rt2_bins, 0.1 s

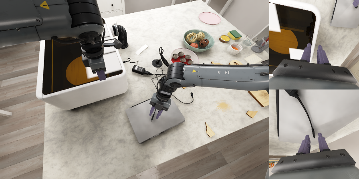R 361 -117 63, -46 22 -86, -44 -90 1, 29. L 496 138 266, -4 7 -100, -96 -29 2, 24. Base. Camera 223 -2 654, 45 -1 -89, -3 -100 0

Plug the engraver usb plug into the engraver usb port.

0 126 129 124 128 128 128 208 128 128 128 128 128 128 189 128 128 128
